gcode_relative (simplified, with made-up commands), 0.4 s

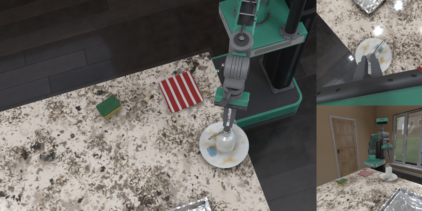R 375 558 235, 17 30 -94, 87 -49 0, 10. Camera 637 1109 1685, -2 -43 -90, -96 26 -10

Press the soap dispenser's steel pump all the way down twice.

G91 G1 X-21.7 Y-37.5 Z37.3 A-0.4 B0.0 C-0.1 S68.1
